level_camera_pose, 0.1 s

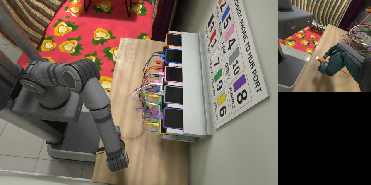R -103 800 198, -40 91 14, 28 -3 96, 4, tips 15 26 90, 16 48 92, 6 37 55. Base. Camera 832, 4 89 46, 100 -4 0
R474700299460591514528497596004t500500500i500500500m500500500 B500500500

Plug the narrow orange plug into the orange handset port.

R477694309461590518534496594000t500503499i500498498
